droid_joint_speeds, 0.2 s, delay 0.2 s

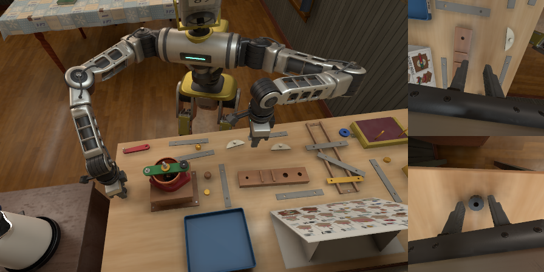R joints 95 27 -123 68 -72 64 90, 547 -211 21, 0 0 -100, -82 -57 0, 43. L joints 104 65 -86 123 -76 100 -17, 350 250 222, 0 0 -100, -97 -23 0, 29. Torso joints 384. Base. Camera 776 206 827, -55 -16 -82, -22 97 -4

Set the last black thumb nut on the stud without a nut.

[-0.01, 0.00, 0.00, -0.01, 0.00, -0.01, -0.01, 0.61, 0.00, 0.00, 0.00, 0.00, 0.00, 0.00, 0.00, 0.74, 0.000, 0.000, 0.000, 0.00]
